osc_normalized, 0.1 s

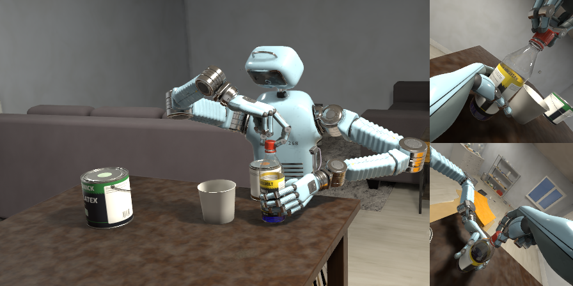R 570 16 1132, 0 1 -100, 7 100 1, 25, tips 16 71 127, 26 112 127, 6 113 127, -9 65 58, -22 62 51. L 563 4 963, -8 -97 -22, -100 9 -1, 68, tips 16 -43 129, 24 -125 127, 6 -129 128, -12 -131 123, -28 -132 106. Camera 2078 235 1531, -94 -24 -25, -23 97 -7

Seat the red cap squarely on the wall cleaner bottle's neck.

[0.000, 0.000, 0.000, -0.003, -0.003, -0.076, 0.81, 0.000, 0.000, 0.000, 0.000, 0.000, 0.000, 0.000, 0.000, 0.000, 0.000, 0.000, 0.000, 0.000, 0.000, 0.000, 0.000, 0.000, 0.000, 0.000, 0.000, 0.000, 0.02, 0.000, 0.000, 0.000, 0.000, 0.000, 0.000, 0.000, 0.000, 0.000, 0.000, 0.000, 0.000, 0.000, 0.000, 0.000]
